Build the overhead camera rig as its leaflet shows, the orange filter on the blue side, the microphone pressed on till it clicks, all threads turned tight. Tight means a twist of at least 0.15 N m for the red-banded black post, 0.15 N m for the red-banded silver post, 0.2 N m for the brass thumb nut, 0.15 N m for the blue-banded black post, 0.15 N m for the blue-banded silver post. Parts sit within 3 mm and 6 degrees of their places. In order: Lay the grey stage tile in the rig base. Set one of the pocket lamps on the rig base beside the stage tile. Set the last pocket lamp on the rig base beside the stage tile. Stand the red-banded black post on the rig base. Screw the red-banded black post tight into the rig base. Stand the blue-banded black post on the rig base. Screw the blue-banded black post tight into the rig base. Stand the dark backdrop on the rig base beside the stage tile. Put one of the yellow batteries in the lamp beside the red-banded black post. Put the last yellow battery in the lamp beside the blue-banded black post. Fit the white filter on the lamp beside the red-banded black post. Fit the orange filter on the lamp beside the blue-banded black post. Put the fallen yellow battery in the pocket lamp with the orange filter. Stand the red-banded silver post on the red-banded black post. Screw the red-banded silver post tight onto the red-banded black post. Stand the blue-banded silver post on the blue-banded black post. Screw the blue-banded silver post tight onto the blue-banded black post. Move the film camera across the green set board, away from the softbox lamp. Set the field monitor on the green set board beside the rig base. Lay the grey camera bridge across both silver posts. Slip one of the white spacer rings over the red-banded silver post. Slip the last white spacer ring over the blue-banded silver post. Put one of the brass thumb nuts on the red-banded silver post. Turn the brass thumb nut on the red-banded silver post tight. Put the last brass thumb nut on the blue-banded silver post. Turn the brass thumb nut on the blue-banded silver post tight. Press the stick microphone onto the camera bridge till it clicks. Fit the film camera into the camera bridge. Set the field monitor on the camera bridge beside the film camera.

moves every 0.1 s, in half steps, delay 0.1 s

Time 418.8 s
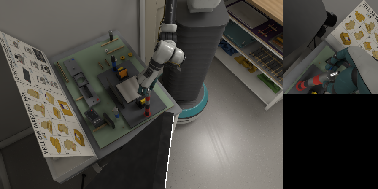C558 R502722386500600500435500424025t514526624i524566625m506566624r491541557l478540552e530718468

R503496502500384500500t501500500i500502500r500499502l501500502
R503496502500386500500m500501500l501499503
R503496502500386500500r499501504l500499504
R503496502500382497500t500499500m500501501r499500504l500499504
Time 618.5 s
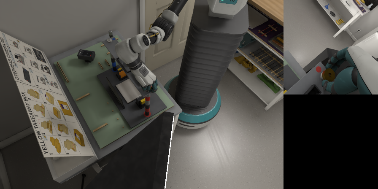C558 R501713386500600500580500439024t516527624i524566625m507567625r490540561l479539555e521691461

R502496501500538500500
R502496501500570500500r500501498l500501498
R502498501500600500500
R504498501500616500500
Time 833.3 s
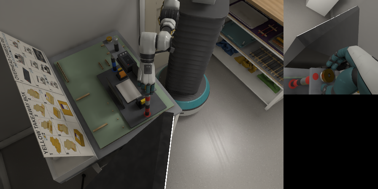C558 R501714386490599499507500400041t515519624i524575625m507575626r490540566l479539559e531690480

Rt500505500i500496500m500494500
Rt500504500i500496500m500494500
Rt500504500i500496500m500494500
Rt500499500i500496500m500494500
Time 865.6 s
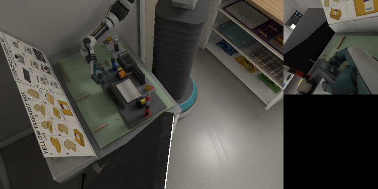C558 R443755429588525460455518412028t515525625i524568626m506568626r490540566l479539560e460716530

R505514504
R508506506
R511500506
R508496506
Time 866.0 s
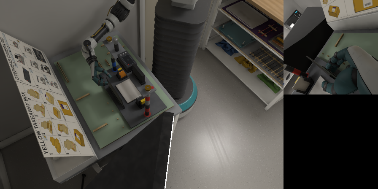C558 R443759430588526460455518412028t515525625i524568626m506568626r490540566l479539560e461716528

R506494505
R506496505
R508496503
R506496502
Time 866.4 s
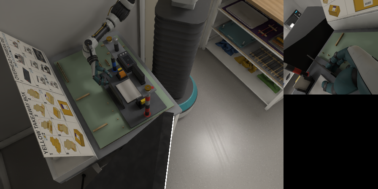C558 R444759430588526460455518412028t515525625i524568626m506568626r490540566l479539560e461717530

R505496504
R505496504
R505496504
R506496502
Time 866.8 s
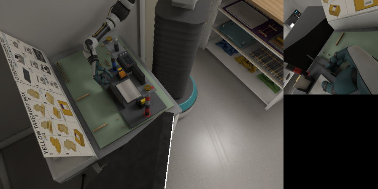C558 R445759431588526460455518412028t515525625i524568626m506568626r490540566l479539560e461717531

R506496502
R506496502
R505496504
hold
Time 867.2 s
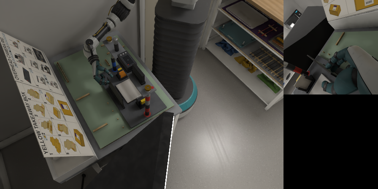C558 R445759431588526460455518412028t515525625i524568626m506568626r490540566l479539560e462718532

hold
hold
hold
hold
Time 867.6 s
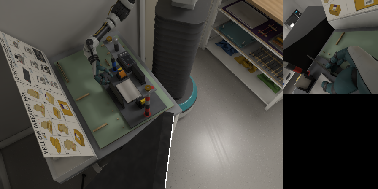C558 R445759431588526460455518412028t515525625i524568626m506568626r490540566l479539560e461718532

hold
R503496500
R501496498
hold
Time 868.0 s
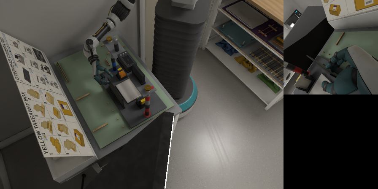C558 R445759431588526460455518412028t515525625i524568626m506568626r490540566l479539560e461718532

R498496499
R497492498
R495484496
R497474498
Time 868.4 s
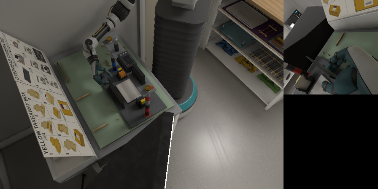C558 R444758430588526460455518412028t515525625i524568626m506568626r490540566l479539560e461717531

R498464499
R500458500
R500454500
R498456499
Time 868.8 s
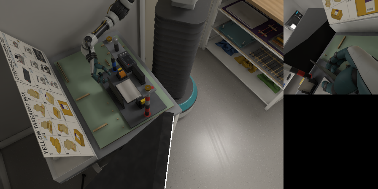C558 R444752430588526460455518412028t515525625i524568626m506568626r490540566l479539560e460717533

R495458496
R498472496
R501486498
hold
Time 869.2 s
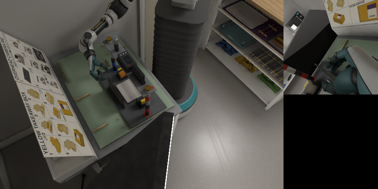C558 R442745429588526460455518412028t515525625i524568626m506568626r490540566l479539560e458715534

hold
R479490505500502503500t500489500i500511500m500511500
R454480508501506508500t500477500i500523500m500523500
R426470512502510514500t500467499i500532499m500532499
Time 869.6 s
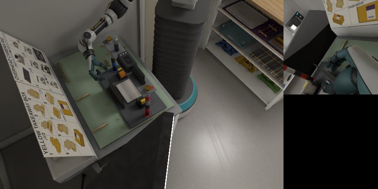C558 R440745430587527459454517413041t515519625i524575626m506575626r490540566l479539560e458715534

R411466516505512516500t500473498i500523499m500526499
R401462516505512516500
R402464517505512516500i500505499
R420470513502510514500
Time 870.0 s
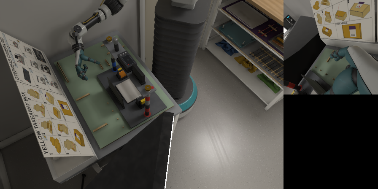C558 R421739432581537454446515417096t515488623i524603625m506605625r490540566l479539560e451708534

R439474512503508512500
R468484506
hold
R503496502
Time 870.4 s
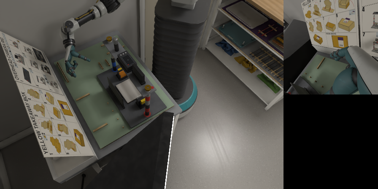C558 R409736434576543451441512420096t515488623i524606624m506606625r490540566l479539560e447702531

hold
hold
hold
hold
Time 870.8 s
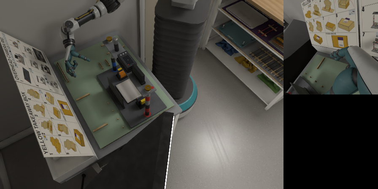C558 R410736434576543451441512420096t515488623i524606624m506606625r490540566l479539560e447702531

hold
R504496501
hold
hold
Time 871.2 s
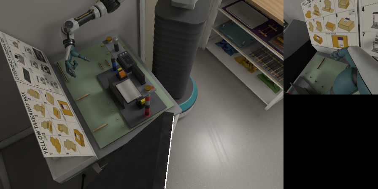C558 R410736434576543451441512420096t515488623i524606624m506606625r490540566l479539560e447702531

hold
hold
hold
hold
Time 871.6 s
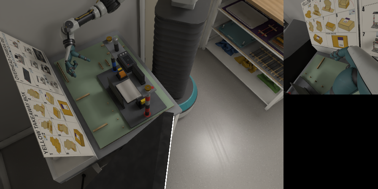C558 R410736434576543451441512420096t515488623i524606624m506606625r490540566l479539560e447702531

done
